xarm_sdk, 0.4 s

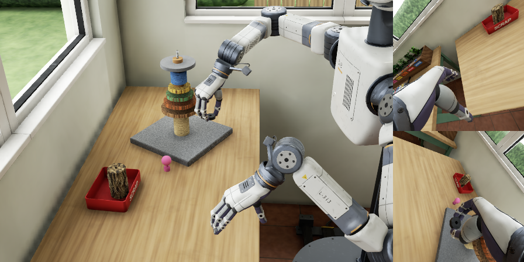R 499 -221 163, 0 0 -100, 86 51 0, 27, tips 15 23 124, 24 66 125, 6 65 125, -10 42 59, -22 41 53. L 492 320 162, 0 0 -100, -100 0 0, 96, tips 15 12 123, 21 -106 124, 4 -106 125, -13 -107 122, -28 -104 102. Base. Camera 658 1204 958, -7 -86 -51, -99 10 -3
right.set_servo_cartesian([499.2, -221.2, 163.4, 179.9, 0.2, 120.5])
right.set_gripper_position(243)
right.move_thumb(15.0, 22.9, 124.0)
right.move_index(24.1, 65.7, 125.2)
right.move_middle(6.5, 65.0, 125.1)
right.move_ring(-9.7, 41.6, 59.0)
right.move_little(-21.6, 40.6, 53.3)
left.set_servo_cartesian([491.8, 320.3, 161.6, -180.0, 0.0, -90.0])
left.set_gripper_position(850)
left.move_thumb(15.0, 12.0, 123.1)
left.move_index(21.1, -105.7, 124.2)
left.move_middle(4.0, -106.2, 125.3)
left.move_ring(-12.6, -106.9, 121.5)
left.move_little(-28.2, -104.4, 102.2)
base.move(0.0, 0.0, 0.0)

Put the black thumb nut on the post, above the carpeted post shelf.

right.set_servo_cartesian([529.6, -238.7, 260.4, 179.8, -0.1, 138.2])
right.set_gripper_position(99)
right.move_thumb(15.5, 33.4, 122.5)
right.move_index(23.2, 59.7, 124.2)
right.move_middle(6.5, 61.0, 124.1)
right.move_ring(-9.8, 42.6, 57.6)
right.move_little(-21.6, 41.4, 52.0)
left.set_servo_cartesian([492.0, 320.4, 161.5, -180.0, 0.0, -90.0])
base.move(0.0, -0.1, 0.0)
